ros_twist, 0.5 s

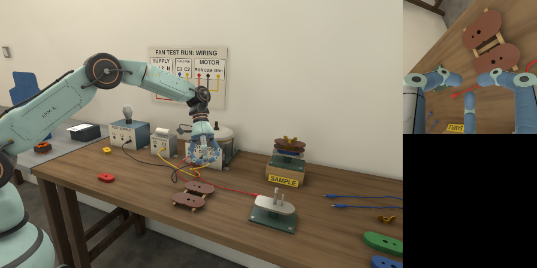R 403 -407 112, -46 -35 -82, 74 35 -57, 27, tips 0 -21 133, 19 10 132, -18 11 132. Base. Camera -275 -717 489, 85 41 -34, 44 -90 1

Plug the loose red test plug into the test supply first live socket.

twist: {linear: {x: 0.031, y: -0.172, z: -0.026}, angular: {x: 0.10, y: 0.09, z: 1.45}}
gripper: {position: 0.027}
thumb: {thumb_x: 0.000, thumb_y: 0.000, thumb_z: 0.000}
index: {index_x: 0.000, index_y: 0.000, index_z: 0.000}
middle: {middle_x: 0.000, middle_y: 0.000, middle_z: 0.000}
cmd_vel: {linear: {x: 0.000, y: 0.000}, angular: {z: 0.000}}
